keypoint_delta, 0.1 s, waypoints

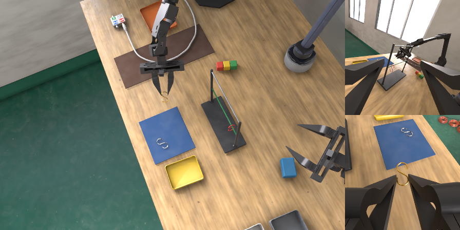R -143 1012 522, -2 77 -64, -99 -8 -7, 21. L 232 838 276, -84 3 55, 52 -27 81, 63. Camera 1823, -10 92 39, 99 11 0

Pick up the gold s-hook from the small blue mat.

R506477497492497496512494492 L502498503486508482508496511
